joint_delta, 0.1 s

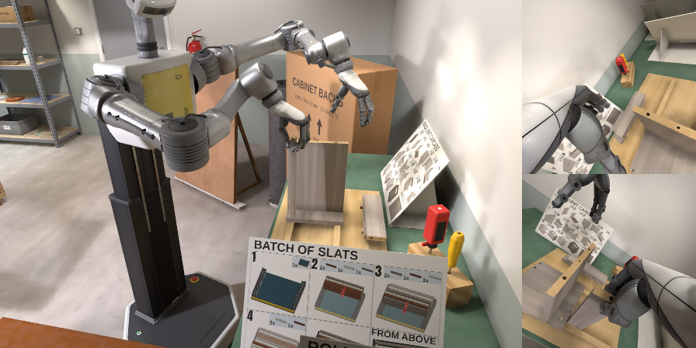R joints 78 32 -66 124 52 -94 86, 551 68 1065, -5 2 -100, 95 29 -5, 9, tips 17 39 133, 25 64 136, 7 66 135, -11 57 131. L joints 86 77 -77 114 82 -66 50, 651 285 1107, -17 0 -98, -97 18 17, 104, tips 9 10 133, 25 -112 134, 7 -113 135, -11 -114 132. Torso joints 859. Base. Camera 1017 -896 1509, -46 76 -45, 86 51 -3

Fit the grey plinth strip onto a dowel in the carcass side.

R506476494492494492514491t504544475i494464479m498480489r500501500 L500500500501500500501500t500500500r500500500 B500500500
